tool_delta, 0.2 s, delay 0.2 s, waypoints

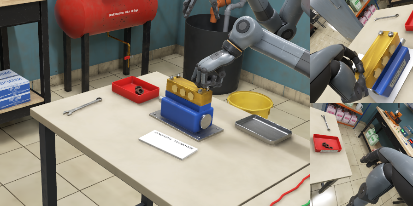R 207 525 1916, 0 100 0, -100 0 3, 96, tips 17 -13 122, 29 106 123, 6 107 125, -18 107 121. L 198 642 1482, 0 100 1, 96 0 28, 3, tips 17 -31 108, 25 -56 109, 6 -44 75, -13 -40 66. Base. Camera 787, 2 43 90, 100 -5 0

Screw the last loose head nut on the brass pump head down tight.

R501499499 L501498502499500581498t502482492i499514490m500500495r500500495 B500500500
